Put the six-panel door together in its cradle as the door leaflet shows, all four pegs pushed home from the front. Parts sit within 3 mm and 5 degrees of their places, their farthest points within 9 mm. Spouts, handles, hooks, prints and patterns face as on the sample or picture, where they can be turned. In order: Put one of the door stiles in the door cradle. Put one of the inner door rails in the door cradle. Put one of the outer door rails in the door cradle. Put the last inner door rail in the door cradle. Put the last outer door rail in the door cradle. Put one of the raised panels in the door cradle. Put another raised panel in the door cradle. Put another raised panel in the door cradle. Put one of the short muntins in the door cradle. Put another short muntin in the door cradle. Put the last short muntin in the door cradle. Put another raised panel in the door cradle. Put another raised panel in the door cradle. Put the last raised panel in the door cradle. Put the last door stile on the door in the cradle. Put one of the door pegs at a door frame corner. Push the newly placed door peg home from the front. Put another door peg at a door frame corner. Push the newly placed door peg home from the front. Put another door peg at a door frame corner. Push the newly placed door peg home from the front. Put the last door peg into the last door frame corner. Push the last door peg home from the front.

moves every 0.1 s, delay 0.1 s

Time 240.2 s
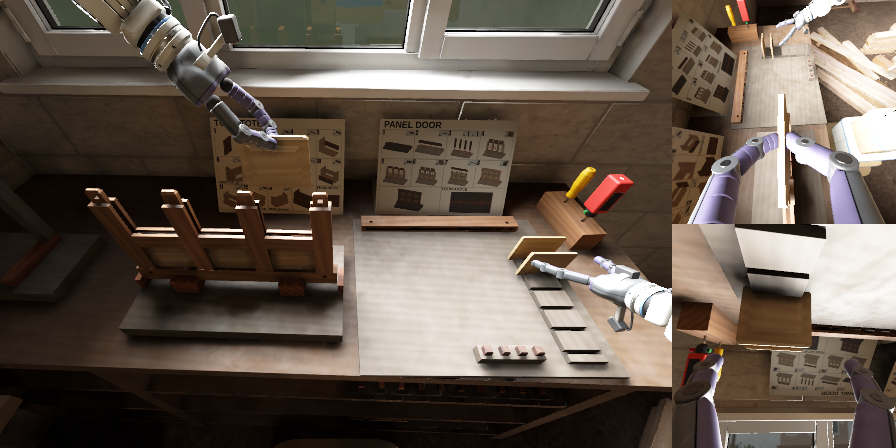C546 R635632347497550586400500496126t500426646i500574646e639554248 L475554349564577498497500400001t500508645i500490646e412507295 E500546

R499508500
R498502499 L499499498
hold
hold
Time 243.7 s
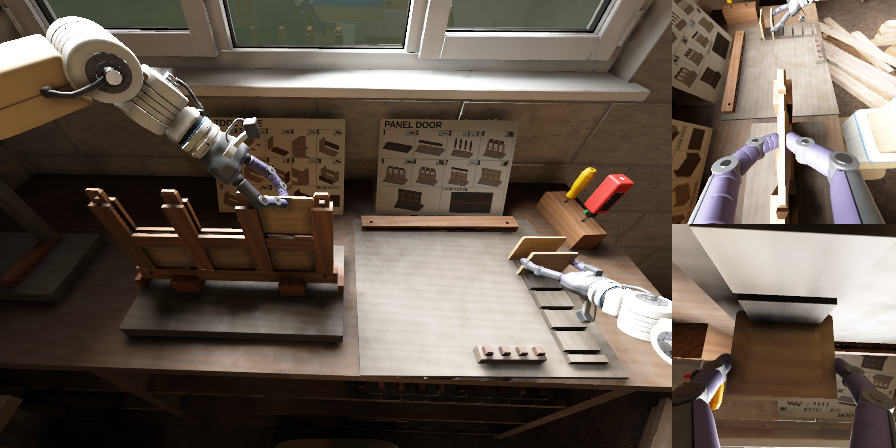C546 R636646358501551586400500500105t500438647i500559648e630568260 L476585348564577502499503400001t500508645i500490645e402528298 E500546

Rt500527500i500461498 L499506498
Rt500523501i500466500
Rt500519501i500472500
Rt500516501i500477501
Rt500513501i500480501
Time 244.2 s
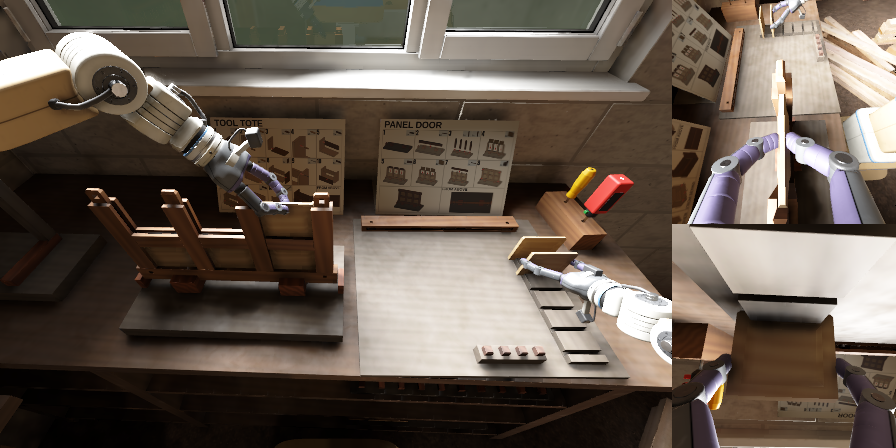C546 R636646358501551586400500500106t500438647i500561647e630568260 L476588348564577502499503400001t500508645i500490645e402530298 E500546

Rt500511501i500483501
Rt500510501i500485501
R499497499t500508501i500488501 Lt500478488i500534478
R499492499t500507501i500489501 Lt500492496i500513494
R499484499t500506501i500491501 Lt500501500i500499500
R499472499 Lt500503500i500497500
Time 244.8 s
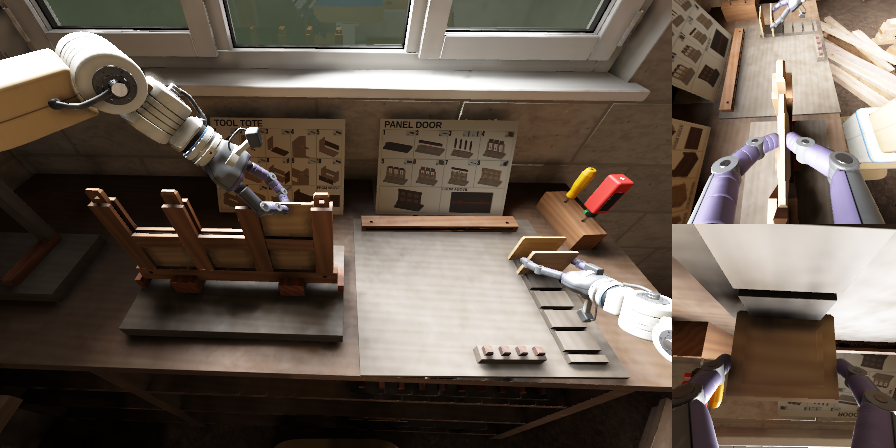C546 R636644358501551586400500501107t500437646i500561647e631567260 L476588348564577502499503400002t500509645i500490646e402530298 E500546

R498462498t500505501i500492501 Lt500505500i500496500
R492459496500496500500i500493501 L499499498t500516500i500486500
R483461494500491500500 L498498498t500515501i500486501
R469468491501484499500 L494493498i500490501
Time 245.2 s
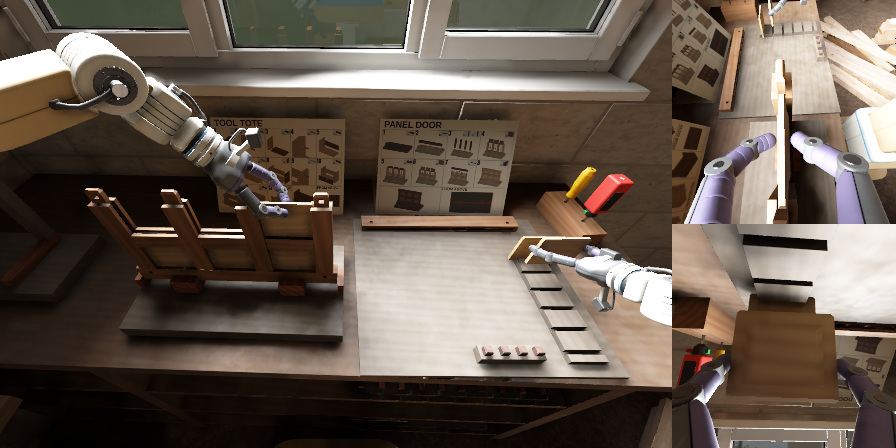C546 R634630357498551586400500497108t500437646i500562647e636558255 L476588348564577502499503400022t500520645i500481646e402530298 E500546

R458476488502477499500 L490488497
R450479486502473499500t500506501i500492501 L485481495
R446480485502471499500 L482476491e488485492
R444479485502470499500 L486477479e481488488
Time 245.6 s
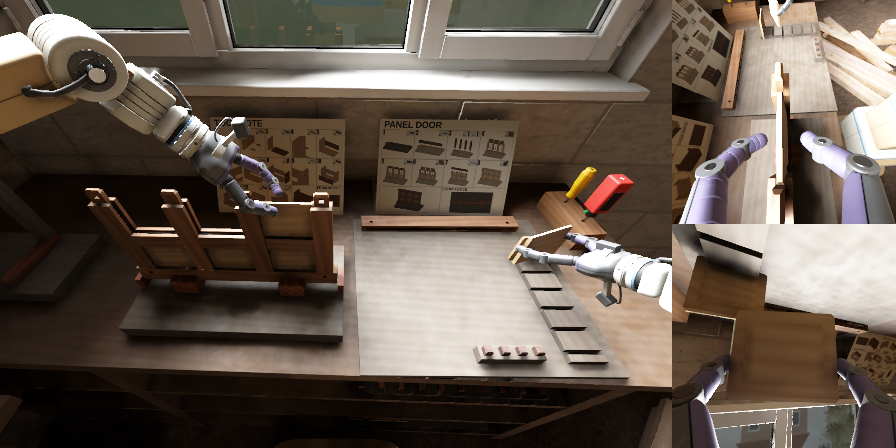C546 R615620353470549582407503464108t500437646i500562647e640551250 L471582347564577502499503400035t500526646i500474647e399528297 E500546

R444479485502470498500 L494480465e476494485
R445479486502470498500 L502478455501504501500
R445479486501470499500e495495519 L509474454501510501500
R445479486501471499500e493494524 L522471472502520503500
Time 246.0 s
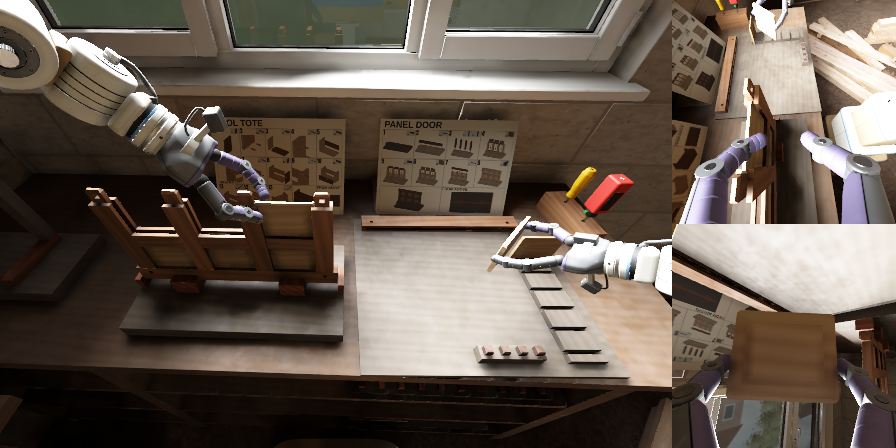C546 R590611346439549563431507428108t500437646i500562646e640548251 L470573332563577501495505400035t500526646i500474647e389524290 E500546

R443478487502470499500 L533470491504529504500
R445480488501470499500 L537473504504531504500
R445479487501470498500 L535477505504528505500
R444478486502471498500 L530484495503523506500
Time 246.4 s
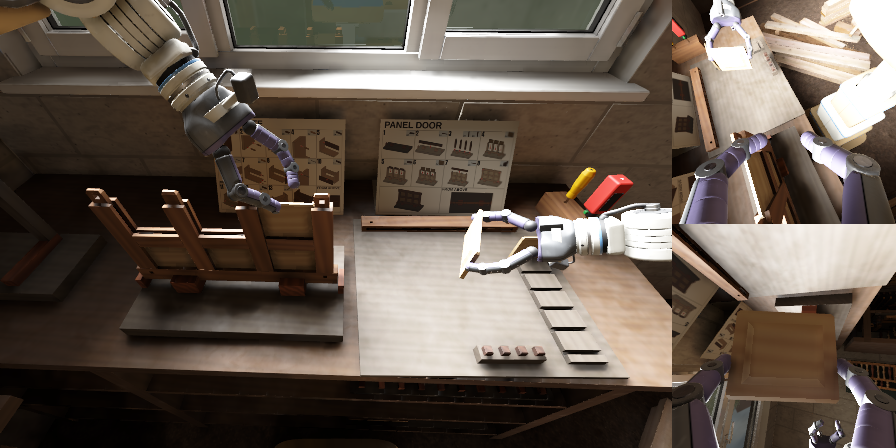C546 R566603340419549531469509405108t500437646i500562646e636546262 L483562329555581480456508411035t500526646i500474647e407511295 E500546

R443478485502471499500 L524493485502519507500
R440477485502471499500 L515502485502512505500
R442479487502472498500 L507507491501504502500
R442479488501471498500 L501506495
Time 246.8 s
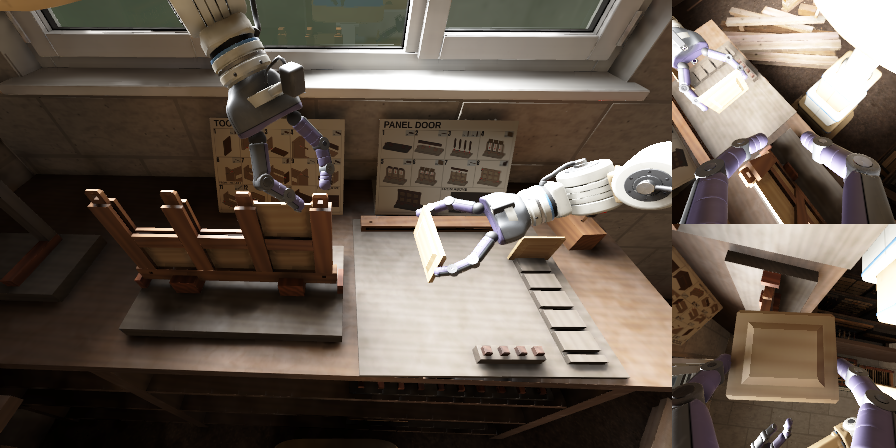C546 R540594333414550496512513402108t500437646i500562646e624542280 L492560325542586471436506424035t500526646i500474647e431501294 E500546

R442479487501471498500
R442478486502471498500
R444479485502473498500
R448481486502475498500
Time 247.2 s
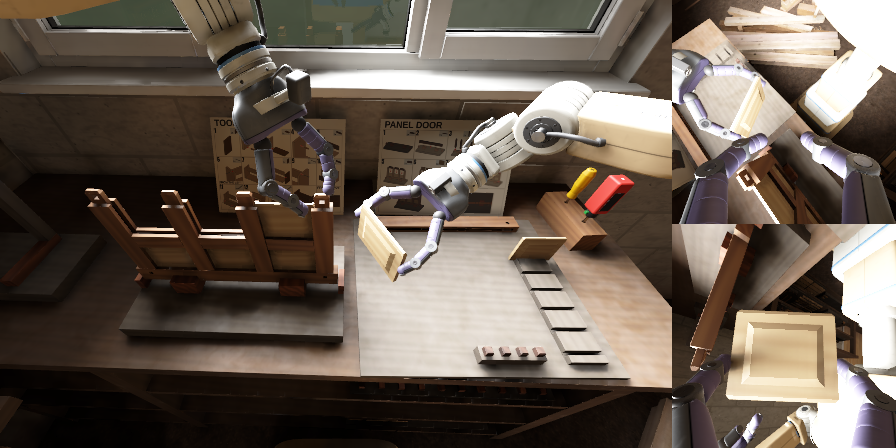C546 R516586326425553460554514417108t500437646i500562646e600533298 L493561324541586471436505424035t500526646i500474647e433502294 E500546

R457484488502479499500
R469488490501485500500
R482493493501491500500
R492496496
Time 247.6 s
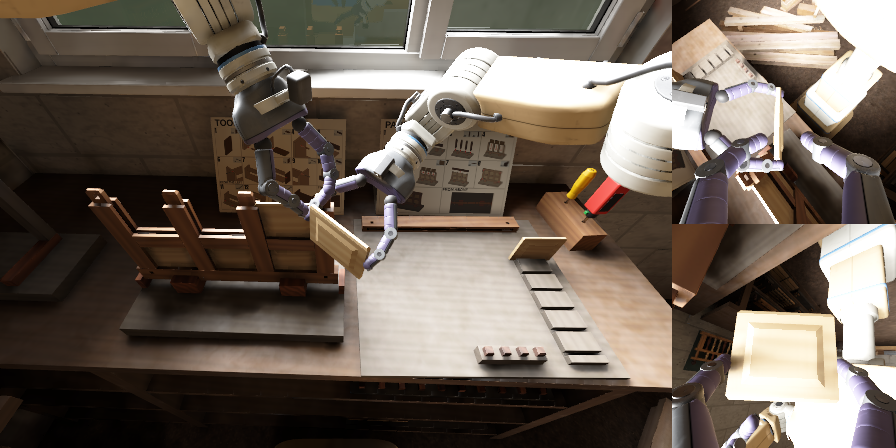C546 R501580322440555442575514435108t500437646i500562646e571526303 L493561324542586471436505424035t500526646i500474647e433502294 E500546

hold
hold
hold
hold
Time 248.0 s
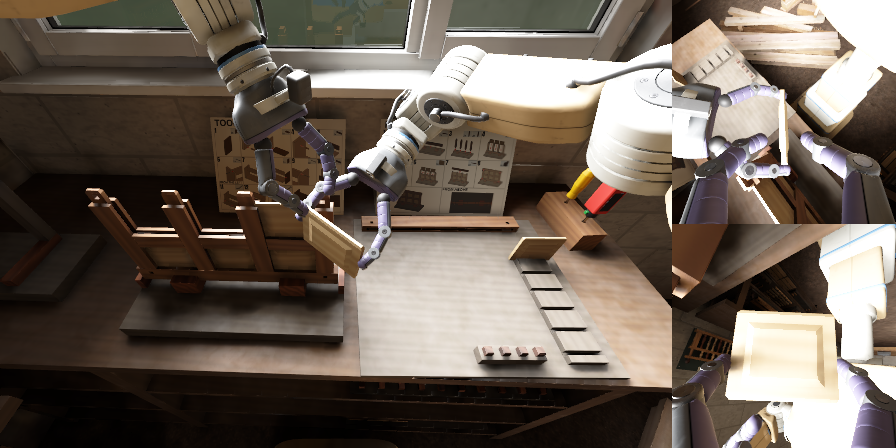C546 R499580322441555442576514437108t500437646i500562646e567525303 L493561324542586471436505424035t500526646i500474647e433502294 E500546

hold
R501499497
R502500496
hold
hold
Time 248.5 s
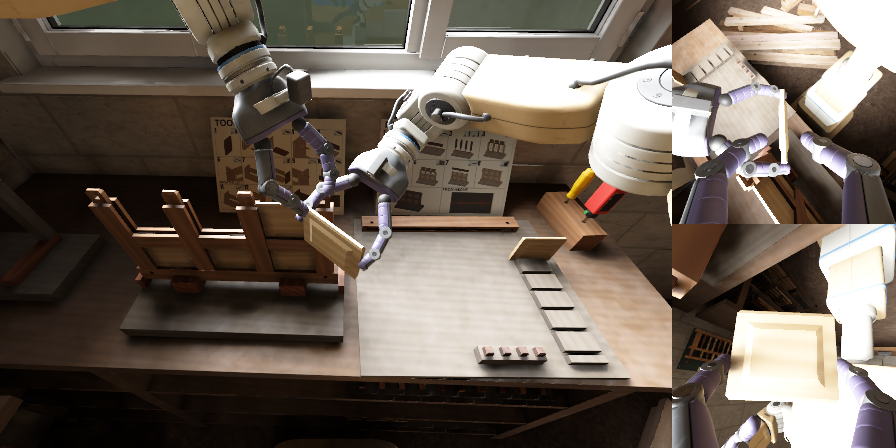C546 R500580322441555442576514436108t500437646i500562646e568525303 L493561324542586471436505424035t500526646i500474647e433502294 E500546

hold
L502505496t500495500i500506500
L504510494501500499500
L508517492t500495500i500506500
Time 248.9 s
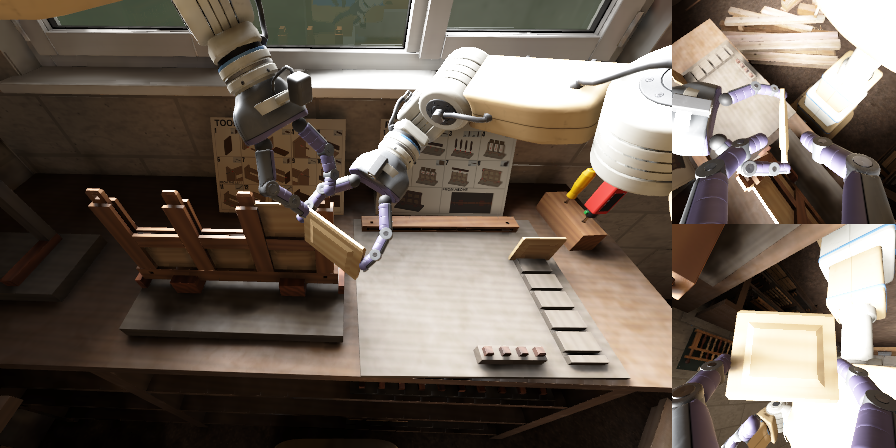C546 R500580322441555442576514436108t500437646i500562646e568525303 L494562324542586471435506424034t500525646i500475647e433502295 E500546

L510521490501500499500t500495500i500506500
L509518491t500495500i500506500
L506512493t500495500i500506500
L503505496t500495500i500506500
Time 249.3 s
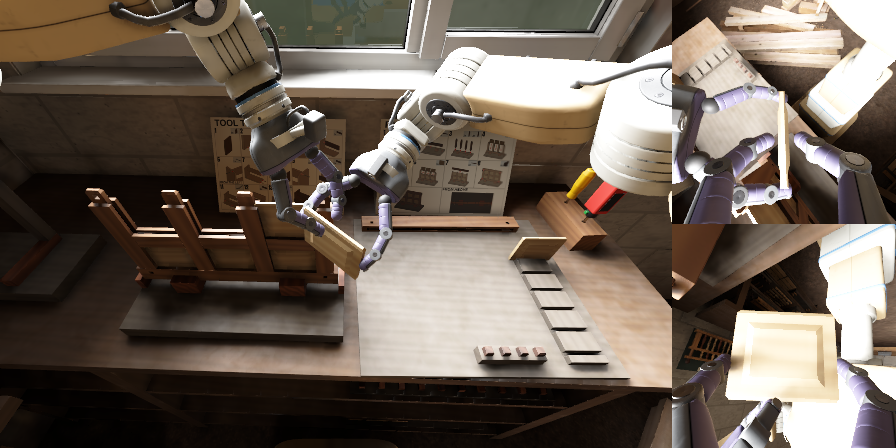C546 R500580322441555442576514436108t500437646i500562646e568525303 L497570321543586472436507424019t500518646i500483647e429509298 E500546

Lt500495500i500506500
L500499498t500495500i500506499
Lt500495500i500506499
Lt500499500i500501499
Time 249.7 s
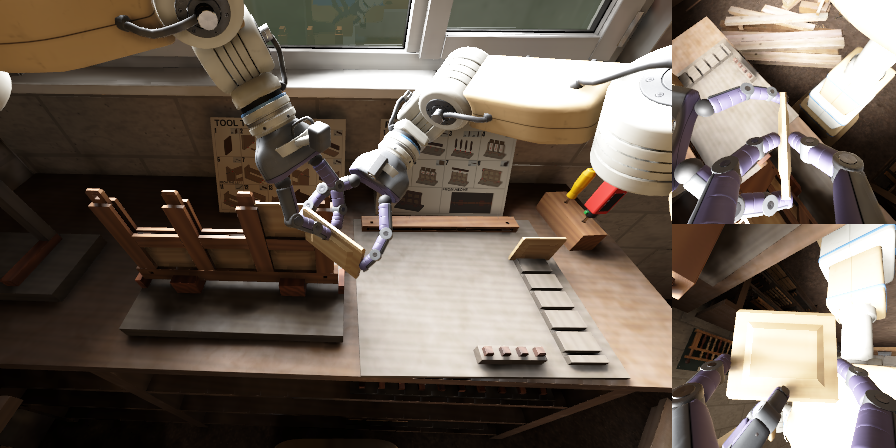C546 R500580322441555442576514436108t500437646i500562646e568525303 L498572320543586472436507424006t500512646i500489647e429510298 E500546

Lt500489494i500519491
Lt500477487i500535478
Lt500470480i500544466
hold
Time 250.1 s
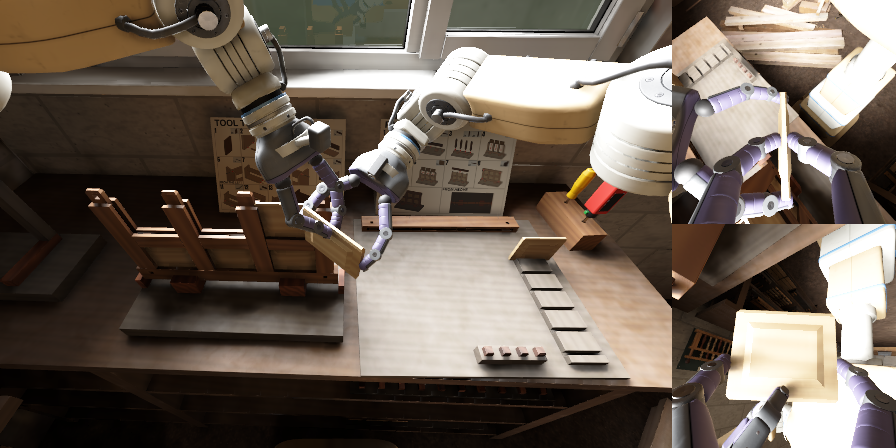C546 R500580322441555442576514436108t500437646i500562646e568525303 L498572321543586472436507424003t500510645i500491646e429510298 E500546

Rt500504501i500493502 Lt500470481i500542467
Lt500471481
Rt500505501
Rt500505501
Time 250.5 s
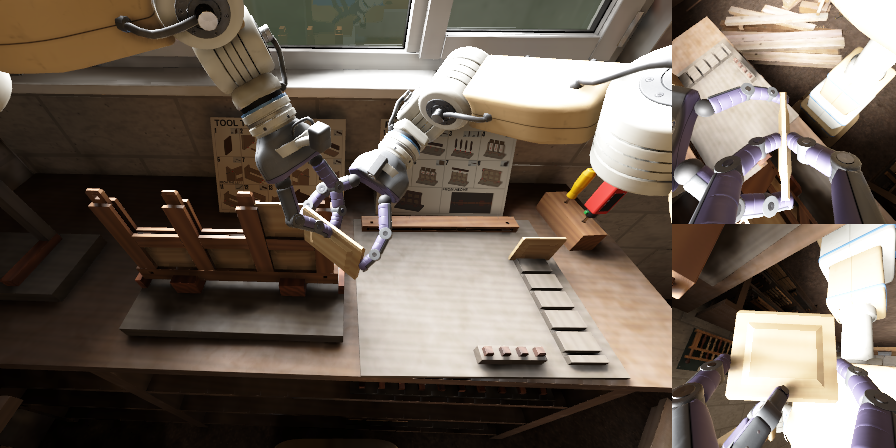C546 R500580322441555442576514436108t500437646i500562647e568525303 L498572321543586472436507424001t500509645i500492646e429511298 E500546

Rt500502500i500498500
Rt500499500i500501500
Rt500497500i500504500
Rt500495500i500505500
Rt500491500i500511499
Rt500492500i500509500
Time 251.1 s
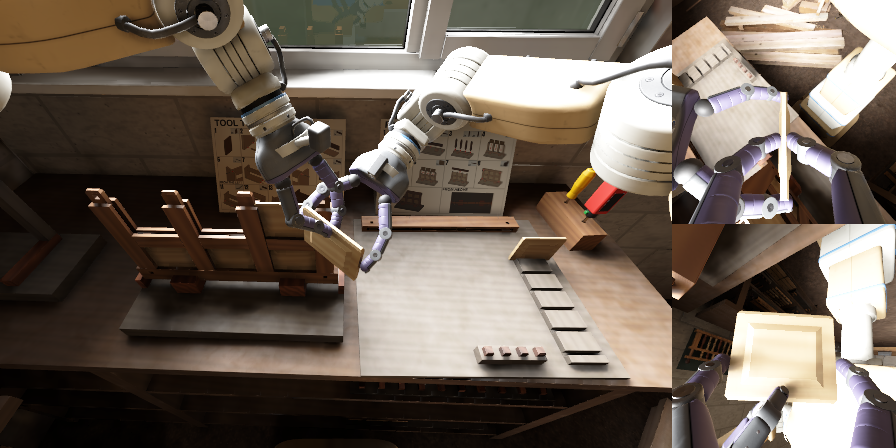C546 R500580322441555442576514436115t500433646i500565647e568525303 L498572320543586472436507424001t500509645i500492646e429510298 E500546

hold
Ri500501500
hold
hold
hold
